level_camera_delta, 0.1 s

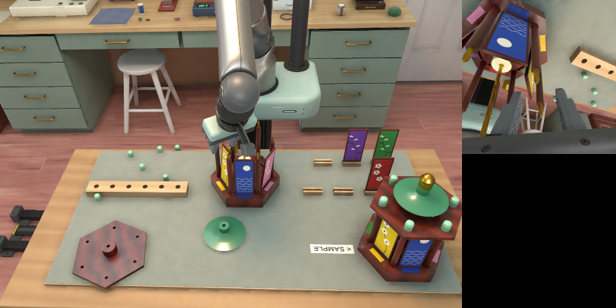R -46 632 724, -20 91 37, -89 0 -46, 41. Camera 820, -3 67 74, 100 4 0

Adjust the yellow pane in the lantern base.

R500522500500501500500
